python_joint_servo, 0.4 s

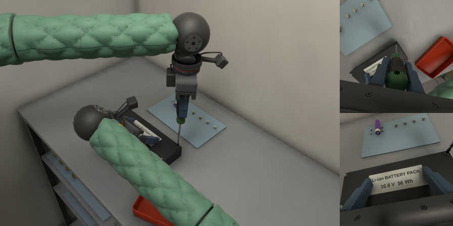R joints 38 20 -58 97 -8 -99 85, 826 -87 56, 61 -44 -65, -59 -81 0, 100. L joints 78 6 -87 79 77 -89 -9, 794 -204 193, 0 0 -100, -99 -14 0, 32. Torso joints 843. Base. Camera 208 -237 698, 74 8 -67, 14 -99 4
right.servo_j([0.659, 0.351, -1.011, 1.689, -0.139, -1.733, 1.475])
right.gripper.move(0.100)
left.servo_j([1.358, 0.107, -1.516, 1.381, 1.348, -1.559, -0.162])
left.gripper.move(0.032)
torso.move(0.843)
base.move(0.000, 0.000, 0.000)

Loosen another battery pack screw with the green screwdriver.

right.servo_j([0.656, 0.351, -1.010, 1.684, -0.135, -1.726, 1.478])
left.servo_j([1.307, 0.103, -1.449, 1.372, 1.287, -1.609, 0.764])
left.gripper.move(0.000)
